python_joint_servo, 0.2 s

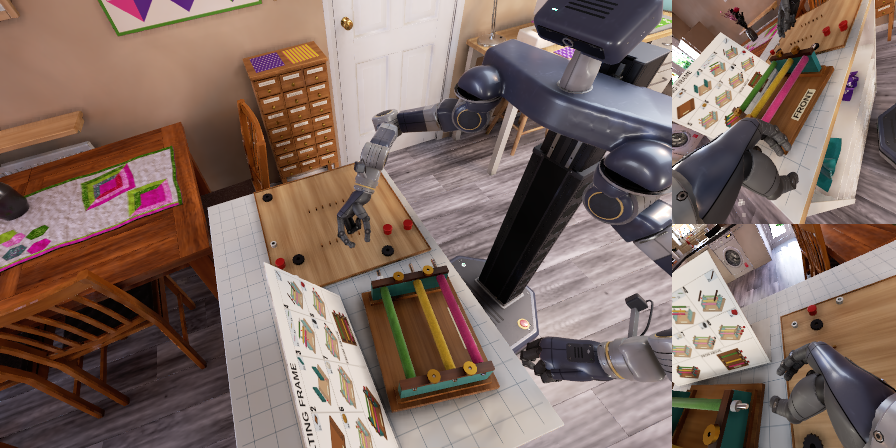R joints 58 66 -79 107 59 -59 100, 541 -115 981, 17 81 -56, 83 -43 -37, 31, tips 15 24 124, 23 70 126, 6 70 125, -10 40 66, -22 39 59. L joints 92 68 -69 102 98 -87 -43, 384 361 962, 0 0 -100, -64 77 0, 32, tips 15 -23 124, 24 -70 125, 6 -70 125, -10 -40 66, -21 -39 59. Torso joints 539. Base. Camera 805 379 1715, -25 -60 -76, -87 49 -10
right.servo_j([1.012, 1.158, -1.379, 1.870, 1.030, -1.032, 1.753])
right.gripper.move(0.031)
right.move_thumb(0.015, 0.024, 0.124)
right.move_index(0.023, 0.070, 0.126)
right.move_middle(0.006, 0.070, 0.125)
right.move_ring(-0.010, 0.040, 0.066)
right.move_little(-0.022, 0.039, 0.059)
left.servo_j([1.613, 1.194, -1.201, 1.784, 1.716, -1.526, -0.752])
left.gripper.move(0.032)
left.move_thumb(0.015, -0.023, 0.124)
left.move_index(0.024, -0.070, 0.125)
left.move_middle(0.006, -0.070, 0.125)
left.move_ring(-0.010, -0.040, 0.066)
left.move_little(-0.021, -0.039, 0.059)
torso.move(0.539)
base.move(0.000, 0.000, 0.000)

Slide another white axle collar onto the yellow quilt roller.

right.servo_j([0.927, 1.278, -1.363, 1.778, 1.070, -1.103, 1.679])
right.move_thumb(0.015, 0.024, 0.125)
right.move_little(-0.021, 0.039, 0.059)
left.move_thumb(0.016, -0.023, 0.124)
left.move_index(0.024, -0.070, 0.126)
left.move_ring(-0.010, -0.040, 0.067)
